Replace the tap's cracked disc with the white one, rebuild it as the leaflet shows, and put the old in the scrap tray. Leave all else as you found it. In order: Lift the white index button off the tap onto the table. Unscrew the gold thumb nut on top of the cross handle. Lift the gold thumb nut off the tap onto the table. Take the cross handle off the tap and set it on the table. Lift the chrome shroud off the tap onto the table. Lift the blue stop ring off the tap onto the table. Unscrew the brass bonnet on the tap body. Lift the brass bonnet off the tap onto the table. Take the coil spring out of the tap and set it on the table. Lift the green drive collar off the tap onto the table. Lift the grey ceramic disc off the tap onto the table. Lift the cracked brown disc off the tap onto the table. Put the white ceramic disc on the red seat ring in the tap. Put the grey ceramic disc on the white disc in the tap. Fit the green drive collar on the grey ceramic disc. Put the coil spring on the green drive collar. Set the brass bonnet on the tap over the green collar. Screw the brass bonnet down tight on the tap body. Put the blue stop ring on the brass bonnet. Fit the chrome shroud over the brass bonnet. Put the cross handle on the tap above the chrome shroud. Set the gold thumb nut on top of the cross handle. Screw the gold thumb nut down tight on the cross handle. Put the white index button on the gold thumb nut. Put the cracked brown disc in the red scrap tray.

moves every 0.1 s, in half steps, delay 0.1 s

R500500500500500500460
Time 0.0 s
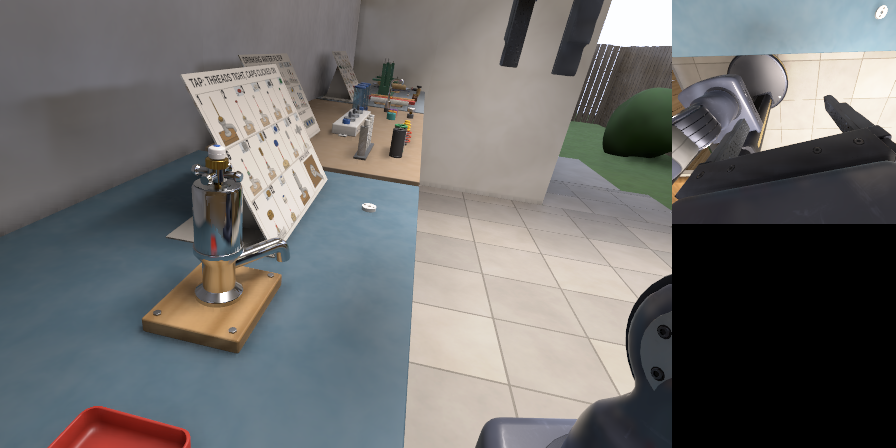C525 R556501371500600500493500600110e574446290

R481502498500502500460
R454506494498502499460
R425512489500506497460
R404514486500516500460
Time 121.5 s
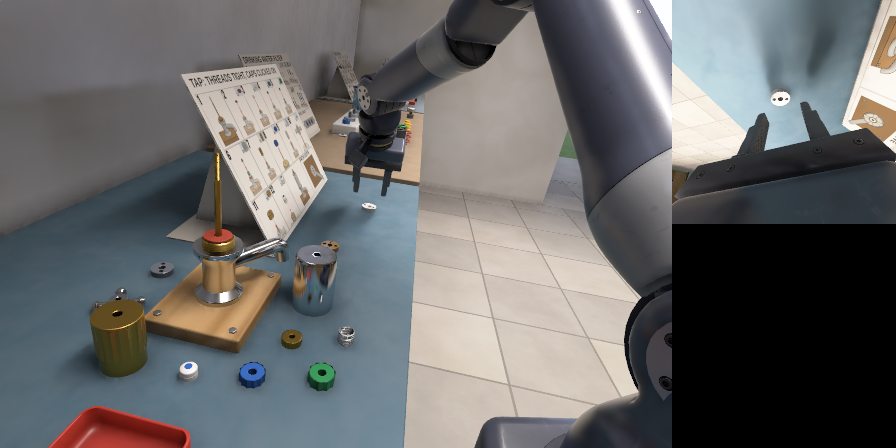C525 R527573458507591541401500516048e548479366

R502508501502500501500
hold
hold
hold
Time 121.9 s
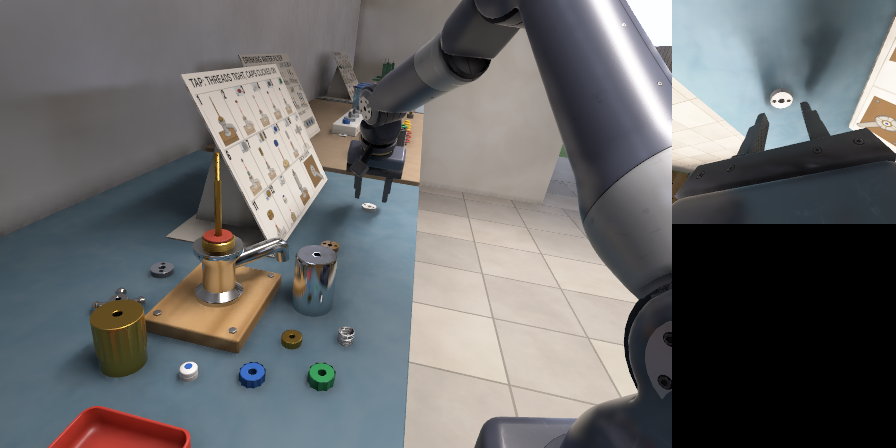C525 R527575459507591542401500516048e548480367

hold
hold
R500498497
R498498496
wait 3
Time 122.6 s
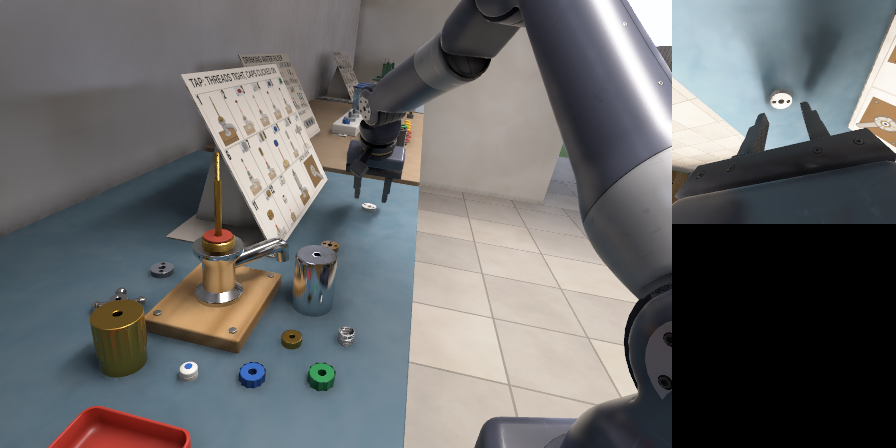C525 R527575459507591542401500516048e548479366

R500512497
R500522497
R500524497
R500518497
hold
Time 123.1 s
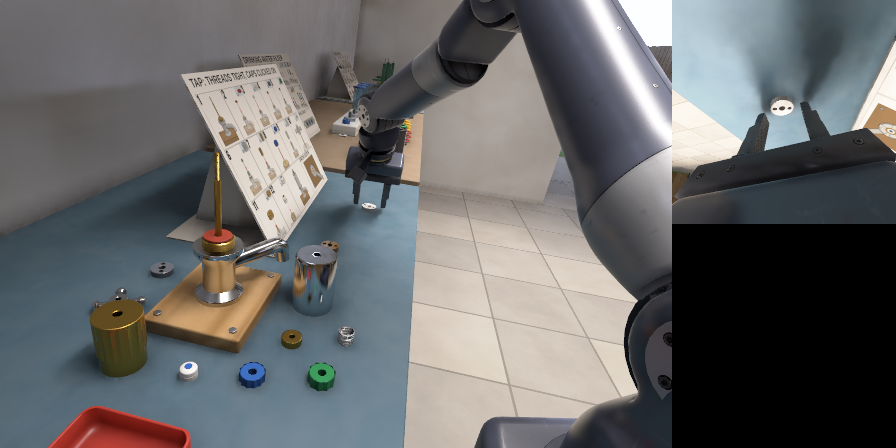C525 R527578459507591542401500516048e547481367

hold
hold
R501498498500500500460
R501500498500500500460
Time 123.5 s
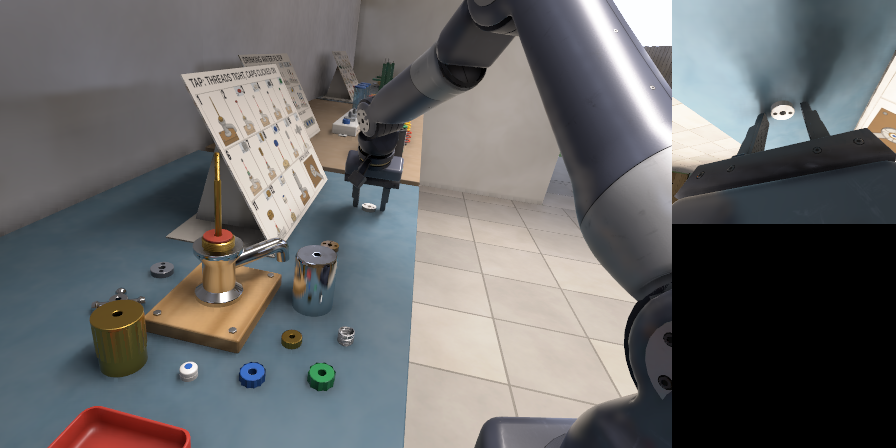C525 R527580459507591542401500516046e547481368

R500500497500500500460
R500498497500500500463
hold
hold
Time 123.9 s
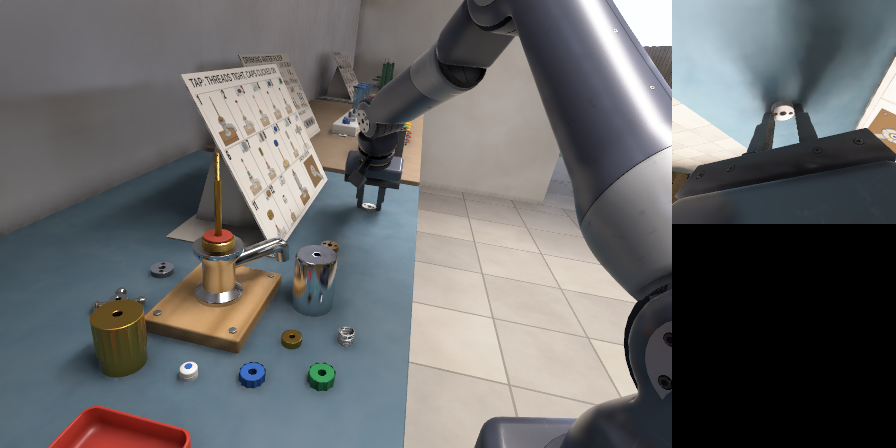C525 R527580458507591542401500516030e547481368

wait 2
R501470498
R500438497500502500500
R496410492500506500500
R491398485500512500500
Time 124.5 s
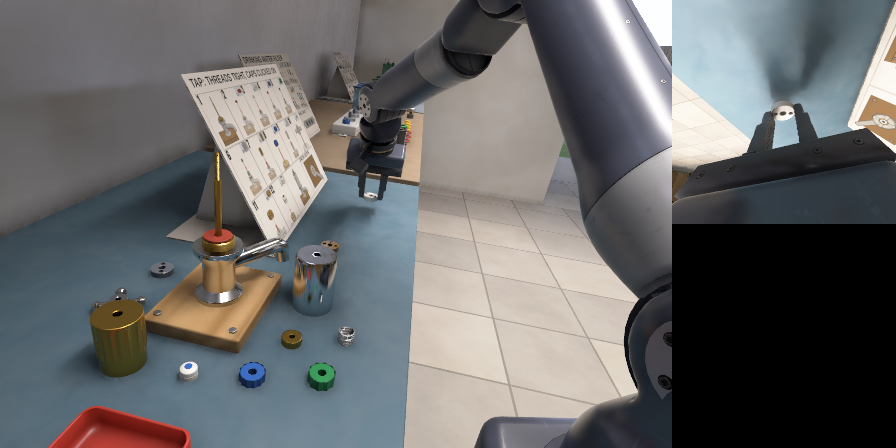C525 R527571458507591541401500517030e548479366

R486392476500518500500
R482396465500524500500
R476404453501530498500
R472414442500534497500
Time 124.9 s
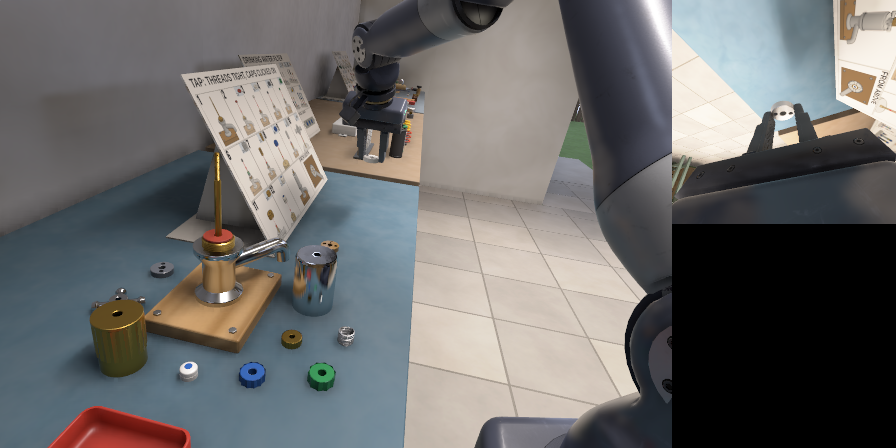C525 R523547451514591540406500535030e547468354

R462420432498536499500
R457432425500534500500
R453442417500534500500
R453452414500536500500
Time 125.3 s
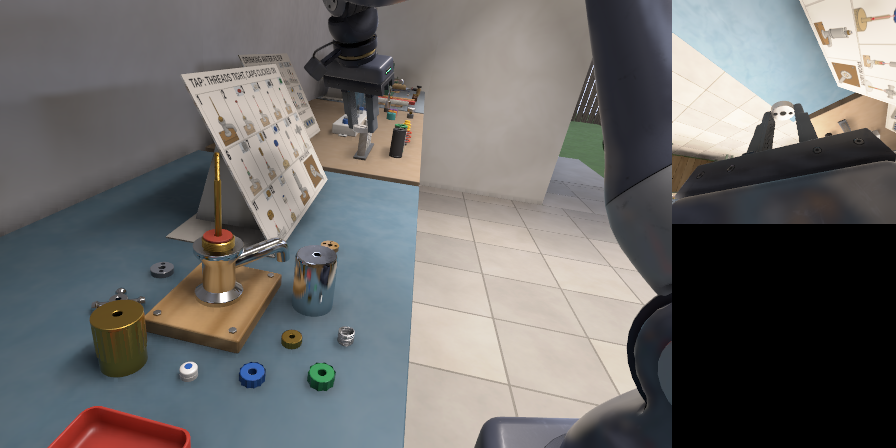C525 R514532434524590535418500558030e544462344

R449458409500536500500
R448466408498534499500
R446474404497534500500
R446480404499534502500
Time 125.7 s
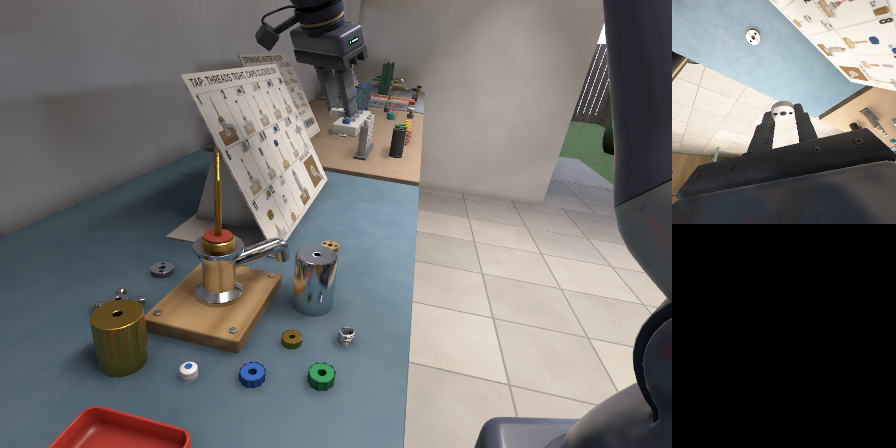C525 R503524414533591527436500577030e539460336

R444486403500536500500
R444490403498536499500
R444494403497536500500
R444498403499534502500
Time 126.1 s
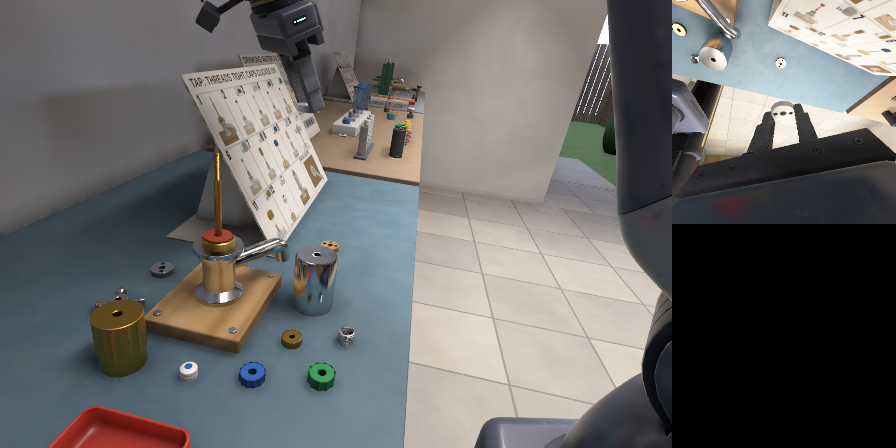C525 R492521393539591518459500591030e534460330

R444502403500532500500
R441504400498530499500
R443508404497524500500
R446514407499518502500
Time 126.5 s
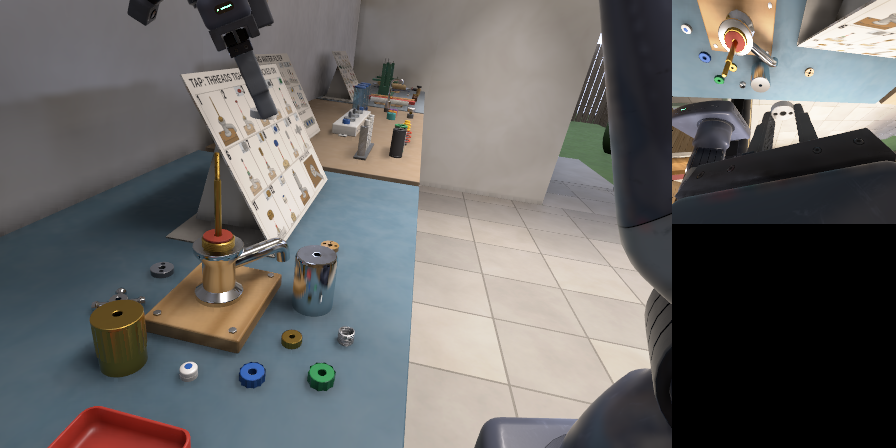C525 R481521375542590510478500598030e529461327

R460522428500510500500
R471530449500506500500
R484532475499502502500
R496526492
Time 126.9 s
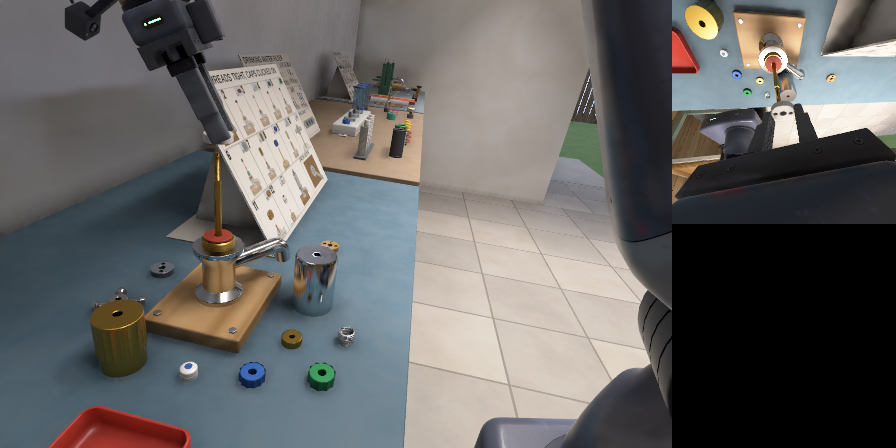C525 R473527361542590507485499599030e524463322

R503516500
hold
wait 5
R503500502
hold
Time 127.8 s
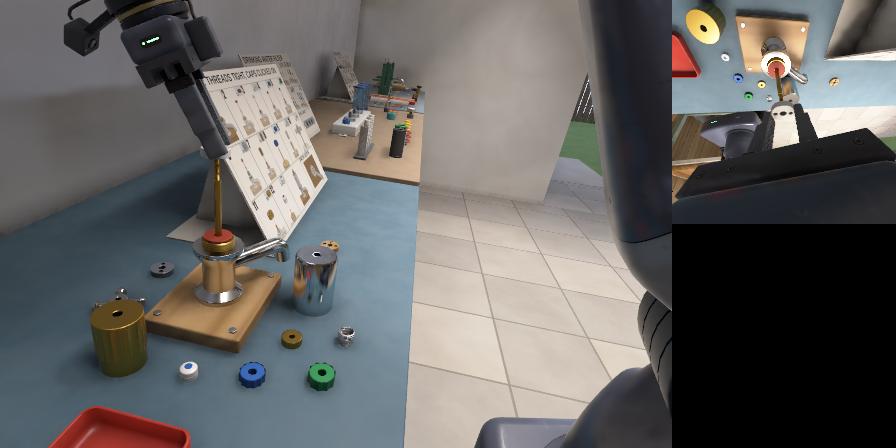C525 R473530360542591507485500599030e523463322

hold
R501498498
R501502498
R501520498
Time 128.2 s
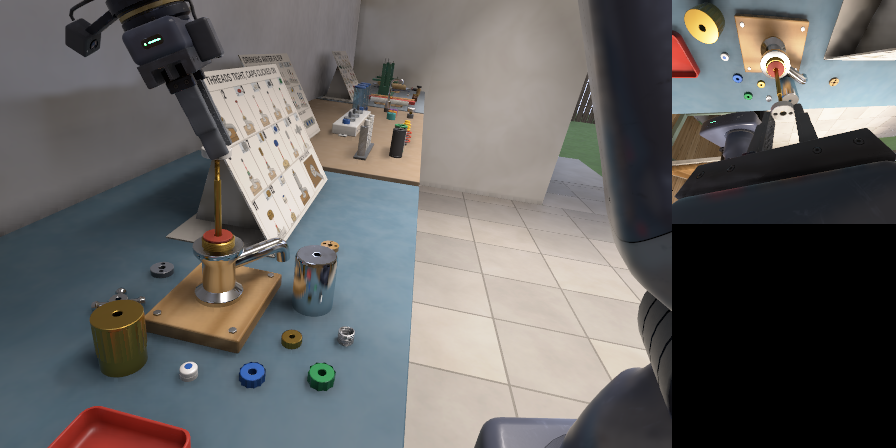C525 R473530361542591507485500599030e523463322

R501538498
R501536498
R501526498
hold
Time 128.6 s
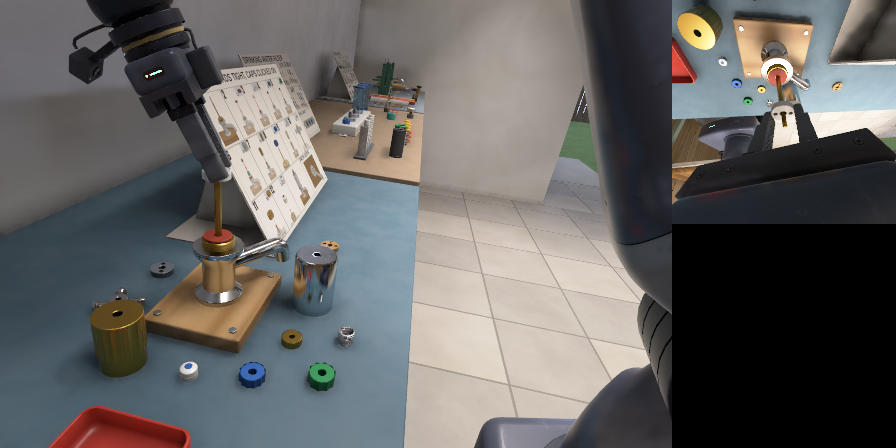C525 R473537360542591506485500599030e522464323

R503502500
hold
hold
R500522500
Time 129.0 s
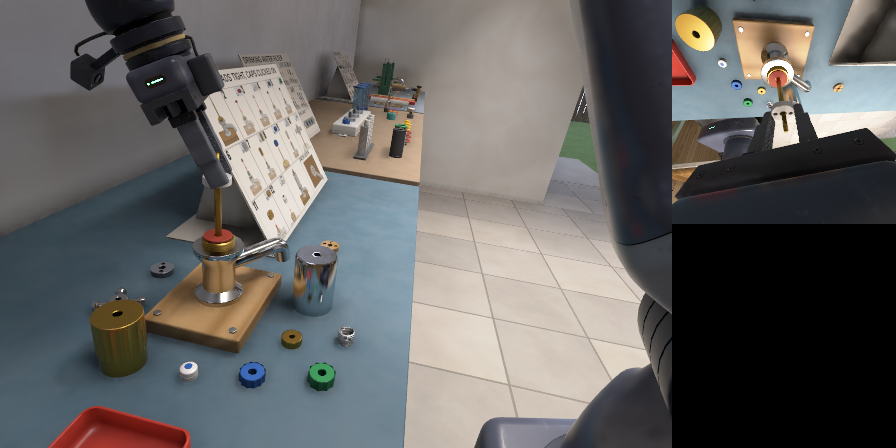C525 R473538360542591507485500599030e522464323

R500546500
R502560501
R502562501
R503546500
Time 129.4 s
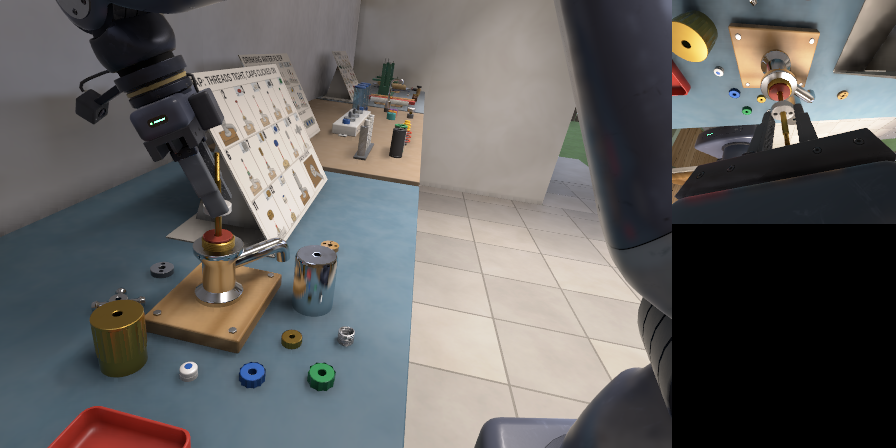C525 R473550361542591506485500599030e519467324

R501530498
R501514498
hold
hold
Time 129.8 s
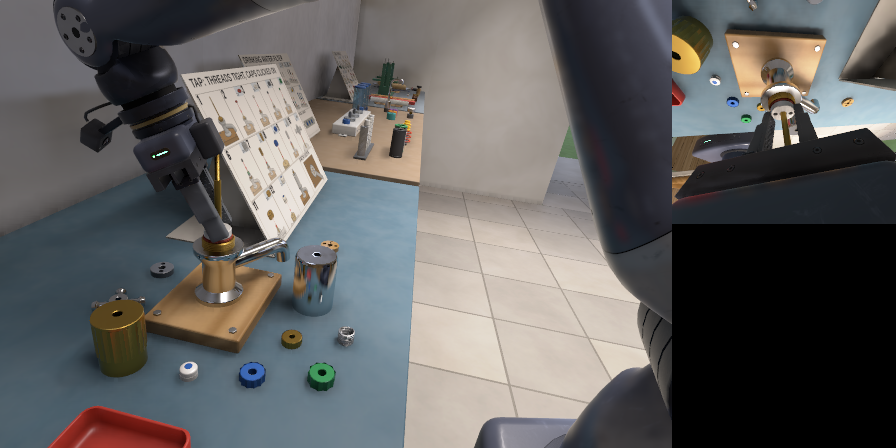C525 R473554360542591507485500599030e518468325

R502498501500500500513
hold
hold
hold
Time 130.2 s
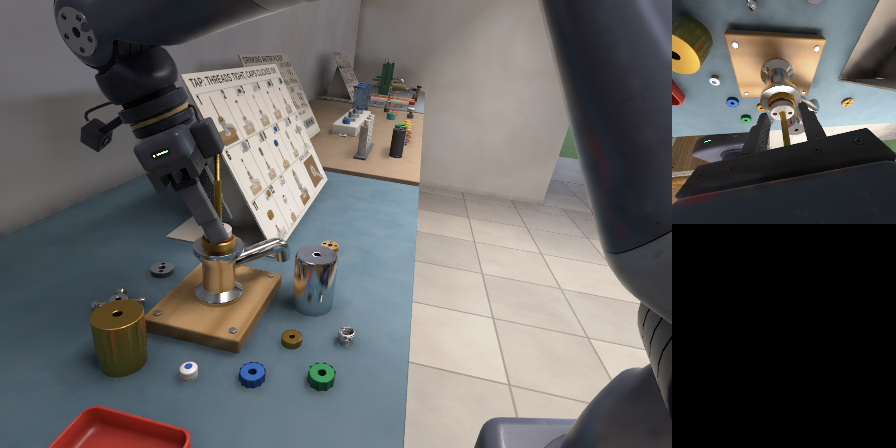C525 R473554361542591506485500599043e518468325

R501496498
R501478498
R503454500
R502430501
R502416501
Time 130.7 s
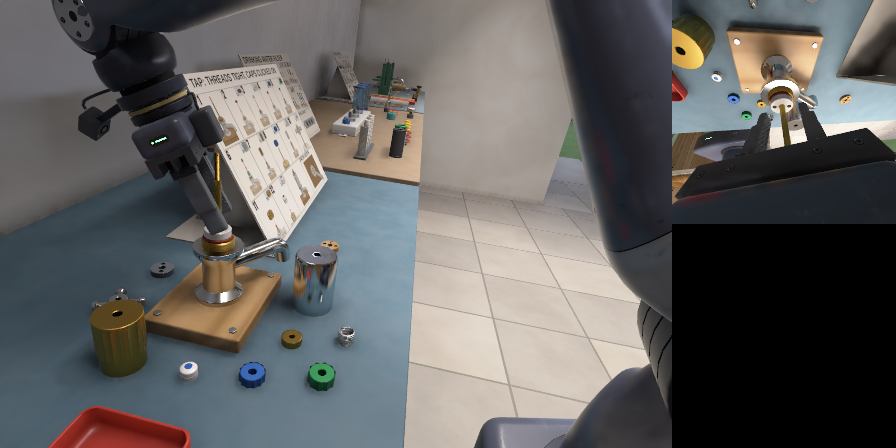C525 R473547361542591507485500599043e520465324

R501410498
R499408502500500500505
R484422510499498502500
R467440522498496506500
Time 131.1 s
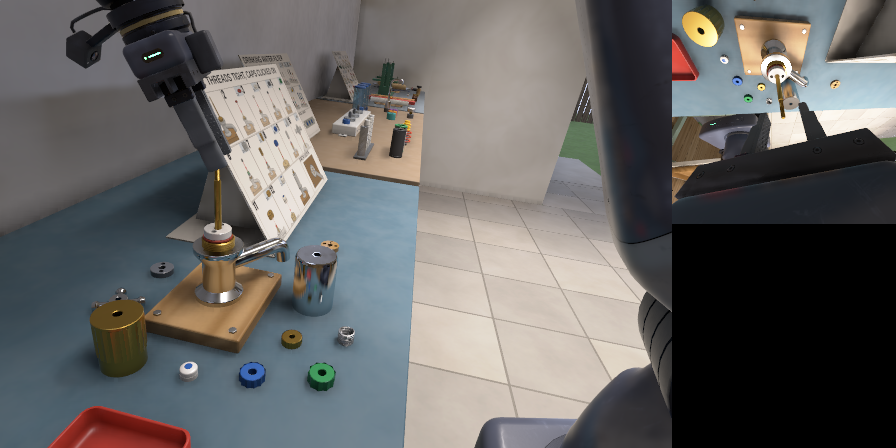C525 R472528361541591507484500599048e523463323

R442476538499488512500
R422514551498482516500
R424552547496480515500
R439578541497478510500
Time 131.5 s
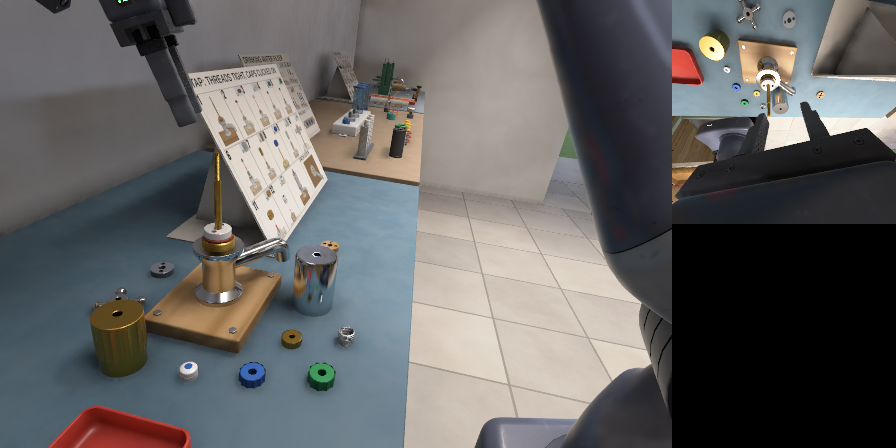C525 R458525369532594508475500597048e514473328

R455594531499476504500
R470600522502476501500
R480606515502476497500
R489606511505478491500
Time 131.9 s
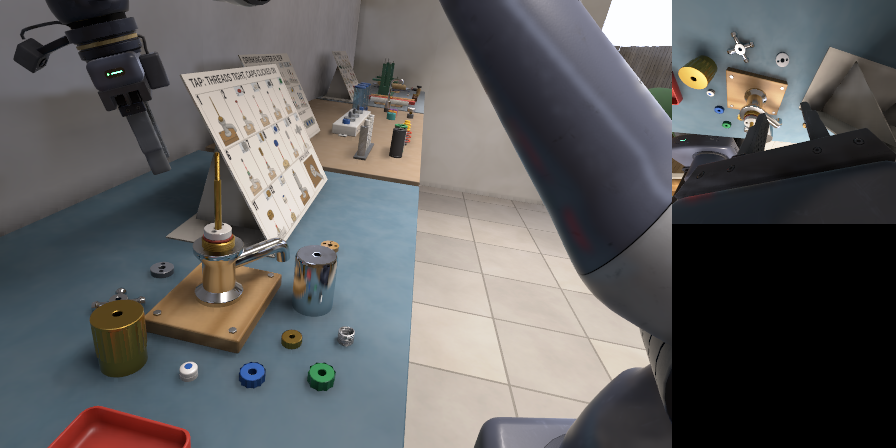C525 R449543375528595512460500592048e508480331

R495604509507480488500
R499600507510482487500
R500590503507488491500
R502570501504494495500
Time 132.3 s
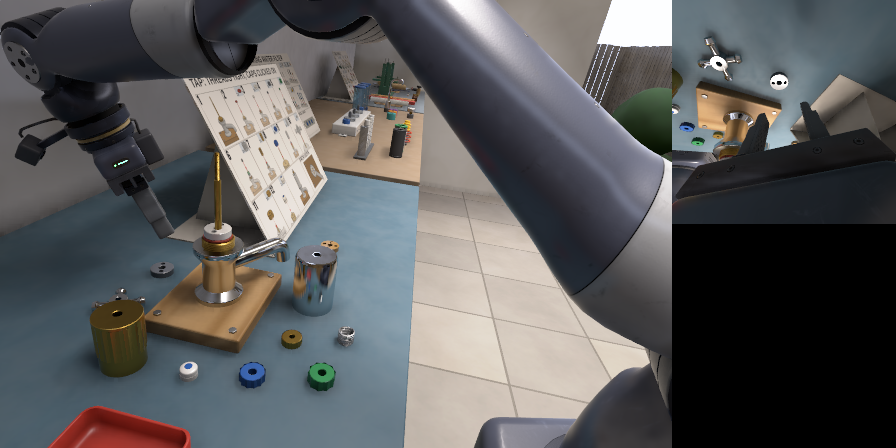C525 R447568377535591522446500584048e500491332

R503538500
hold
hold
hold
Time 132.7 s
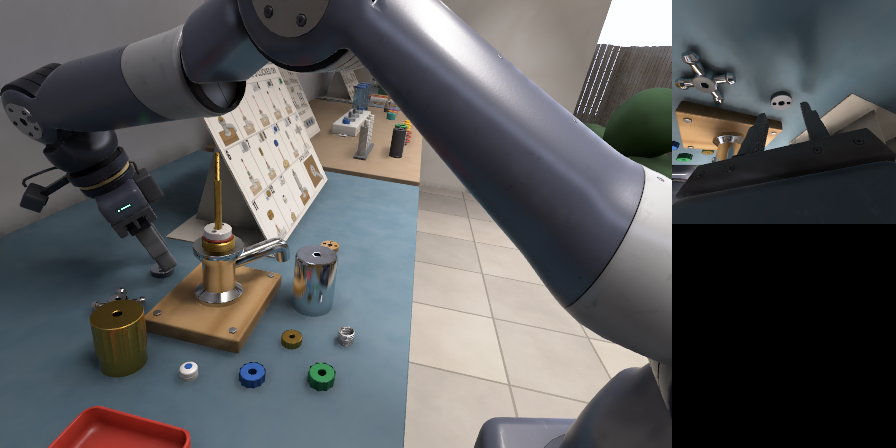C525 R447575378535590524445500583048e498493332

R502510501
R502522501
R503524500
R503516500
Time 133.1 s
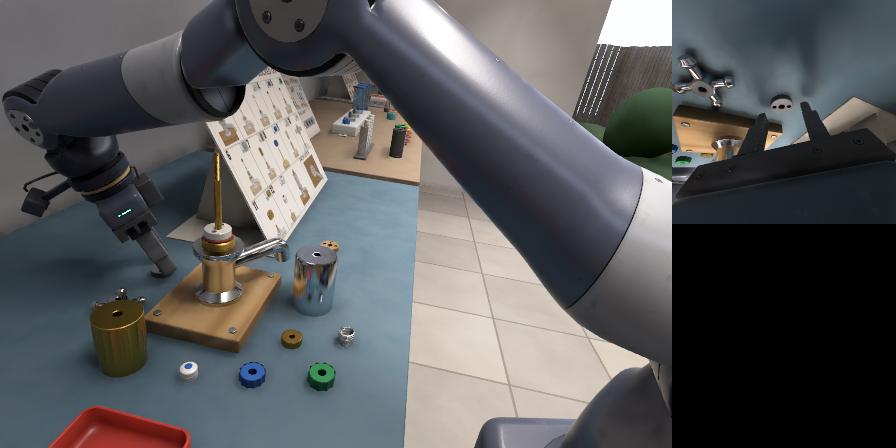C525 R447578378535591523445500583048e498494332

hold
R503502500
R501498498500500500460
R501498498500500500460
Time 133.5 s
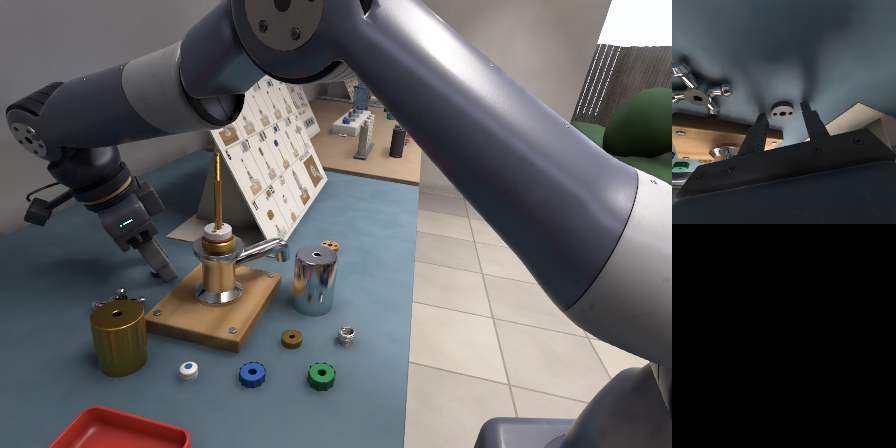C525 R447580378535591524445500583048e497495333

R503498500500500500460
R503498500500500500464
hold
hold
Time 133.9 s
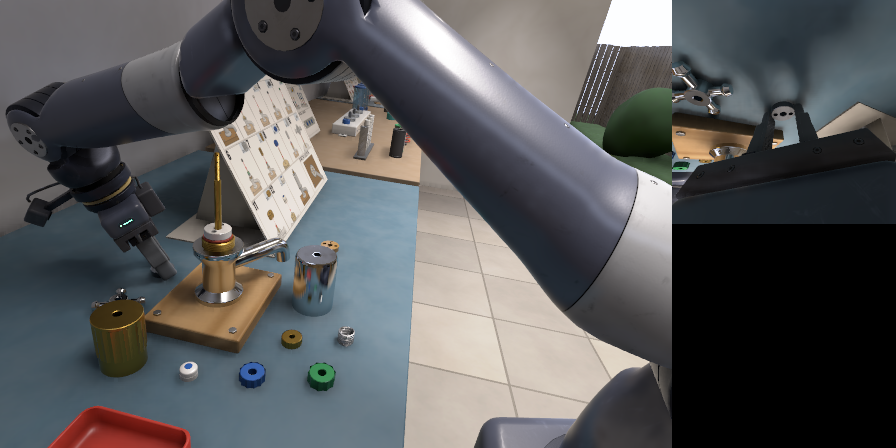C525 R447580378536590523445500583030e497495333

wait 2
R503472500
R501444498499500502500
R501418498497506508500
R502406497494512511500
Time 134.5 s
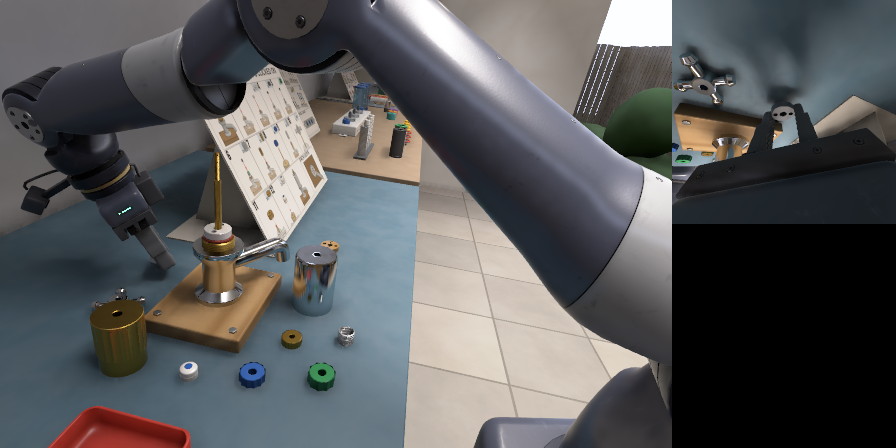C525 R447574377535591523445500583030e499492332

R505396494492516514500
R507396491493520512500
R511396489495522509500
R518402486498522506500
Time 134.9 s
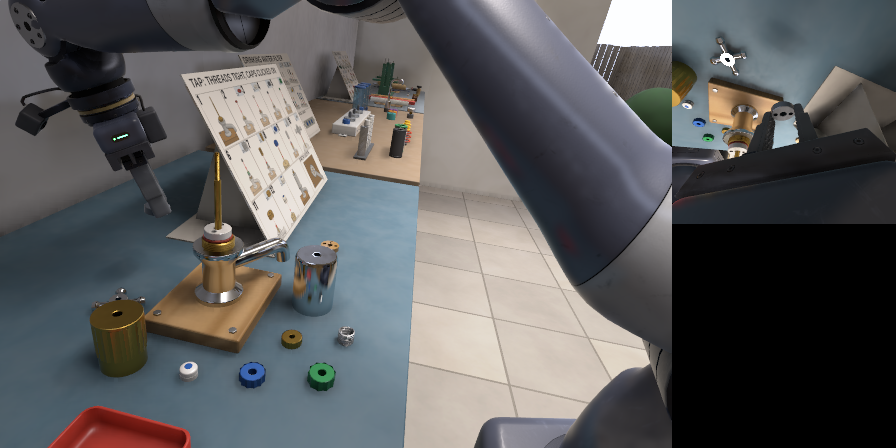C525 R448550376528595514457500590030e507481331

R526400483499522502500
R536404477500520497500
R548414469502520491500
R562430460503520487500
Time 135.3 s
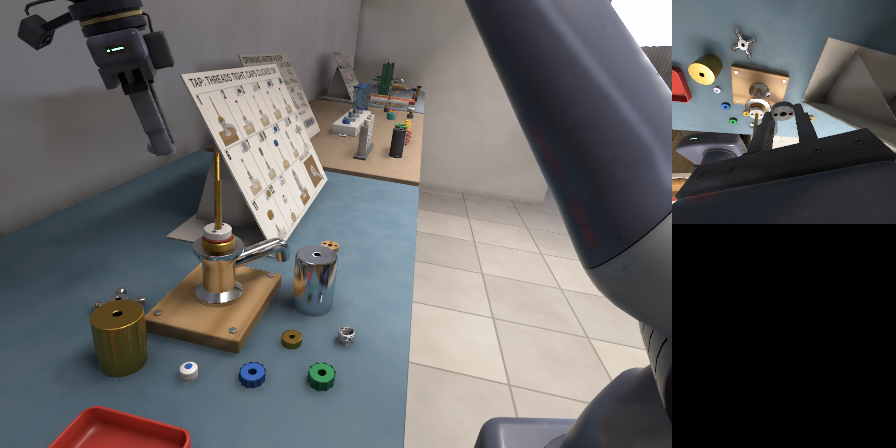C525 R455529372530595509472500596030e514473328

R574460454502518484500
R580486451502516484500
R558514465501510488500
R535532479
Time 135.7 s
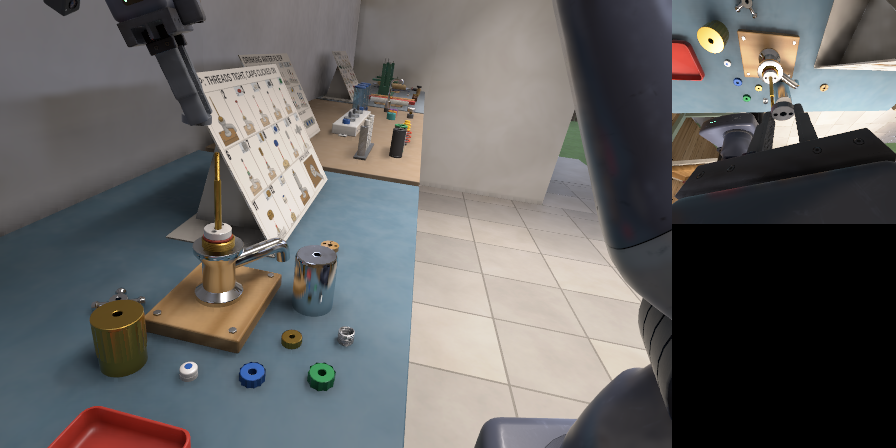C525 R470523362540591507484500599030e523463323

R512536491
R502528497
R501516498
hold
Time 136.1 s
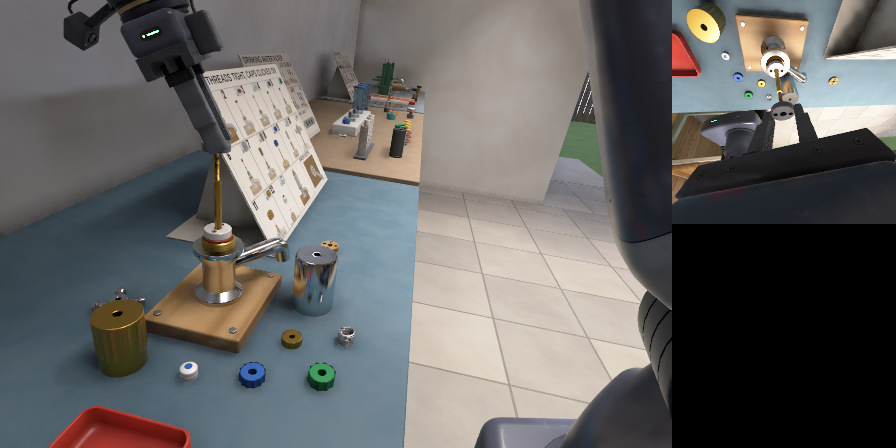C525 R473529361542591506485500599030e523463322

hold
hold
R503520500
R503540500
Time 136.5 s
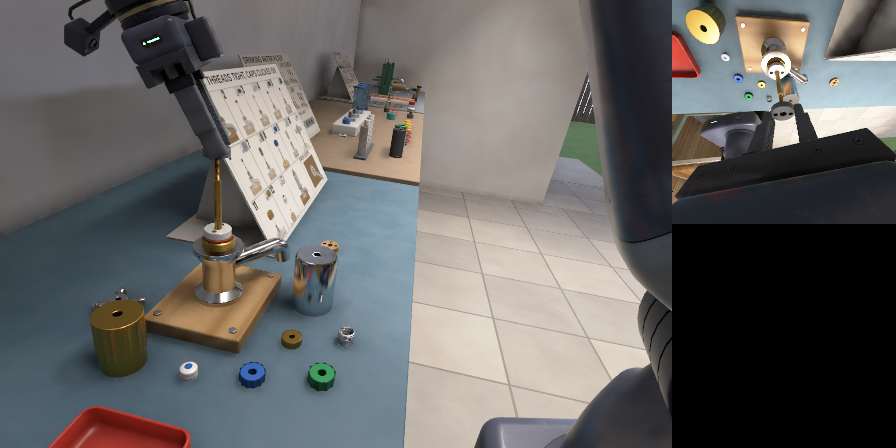C525 R473530360541591506485500599030e523463322

R503538500
R503524500
R503512500
hold
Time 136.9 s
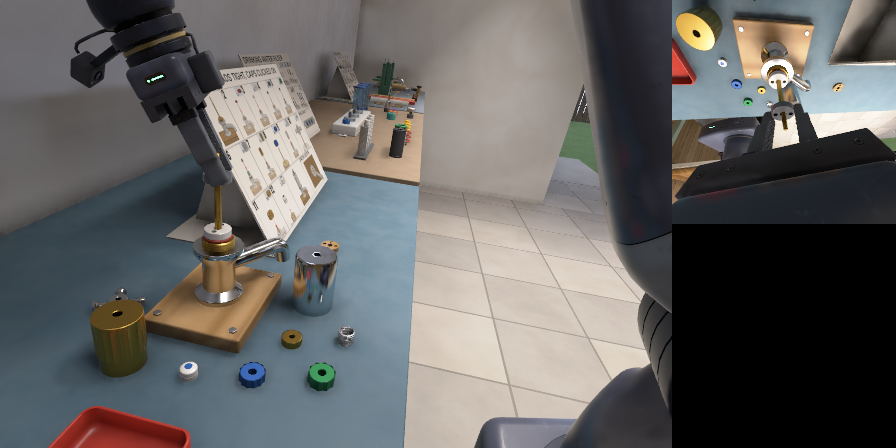C525 R473538360542591506485500599030e522464323

R500498500
hold
R500502500
R503520500
R503540500
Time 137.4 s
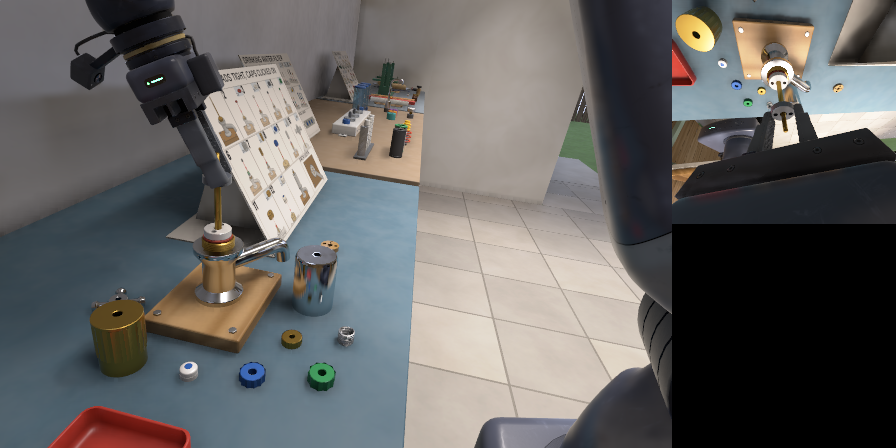C525 R473538360542591506485500599030e522464323

R500552500
R500554500
R503542500
R503526500
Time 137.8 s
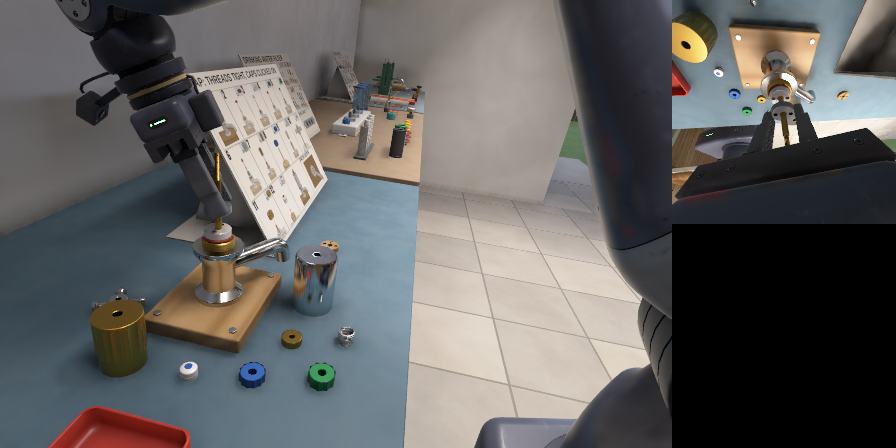C525 R473549361542591506485500599030e519467324

R500512500
hold
R503498500
hold
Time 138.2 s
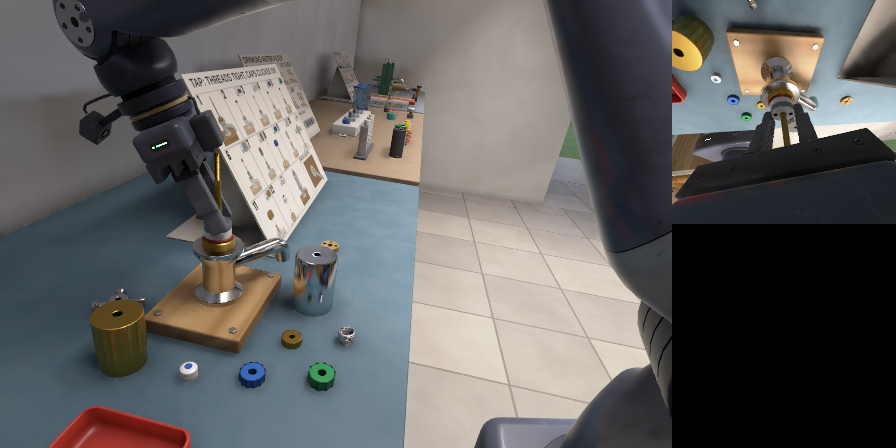C525 R473552361542591506485500599030e518467324

hold
R501498498500500500513
hold
hold
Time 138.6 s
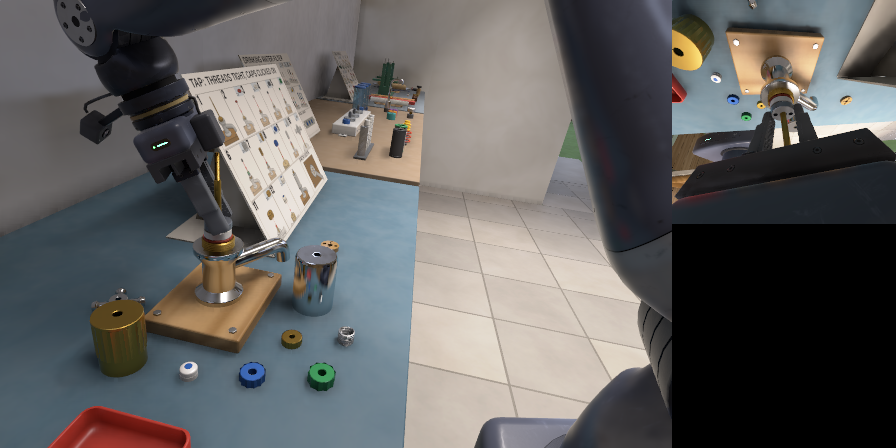C525 R473552361542591506485500599033e519467324

hold
R502490501
R502472501
R502448501
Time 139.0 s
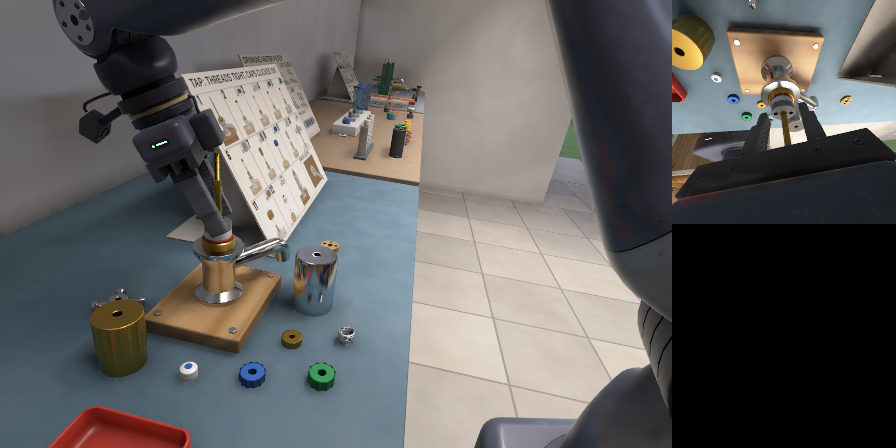C525 R473550361542591506485500599043e519466324

R500428500
R501416498
R501414498
R511420493500502500503
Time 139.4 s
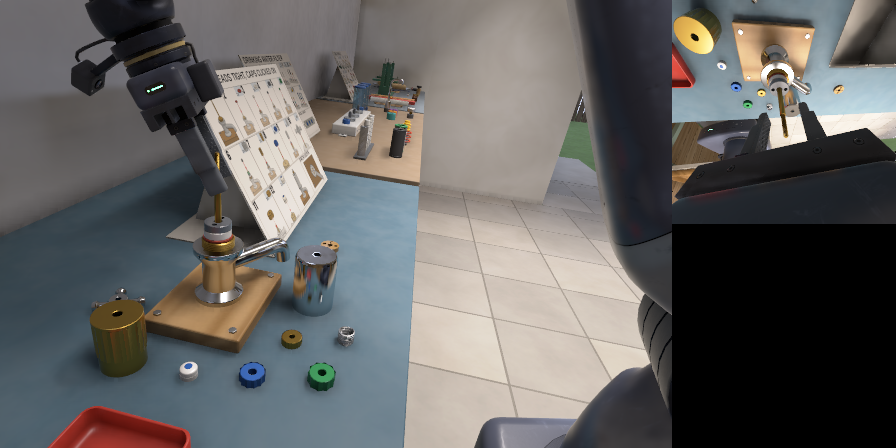C525 R473535360541591507485500599043e523463322

R526428480500502503500
R548446462499506507500
R567476444499510512500
R578502437499512514500
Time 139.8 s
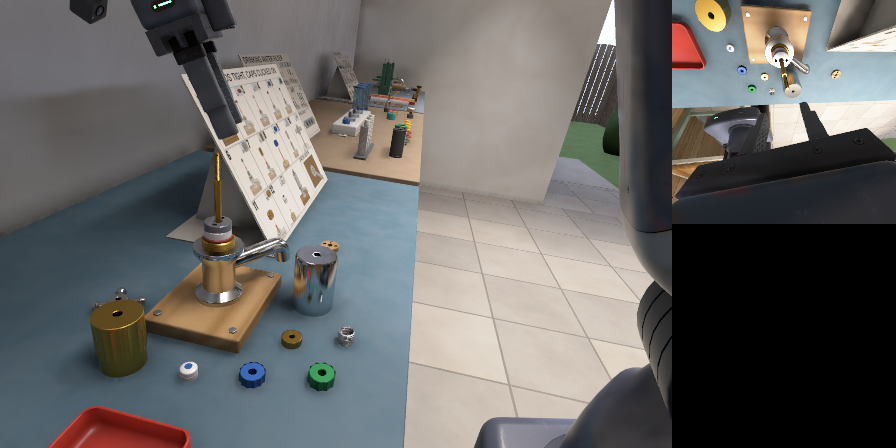C525 R478522356539592506487500599046e531457318

R579522435498516519500
R570542440498516519500
R562562447498516519500
R552578454500516520500
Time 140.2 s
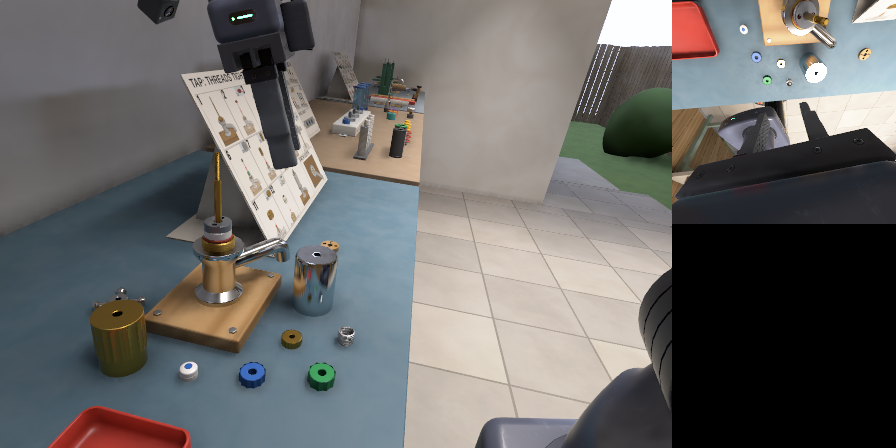C525 R495527343527596501498499600046e552448309

R540590465501516518500
R528596474501516518500
R520600480502516520500
R516604487502514520500
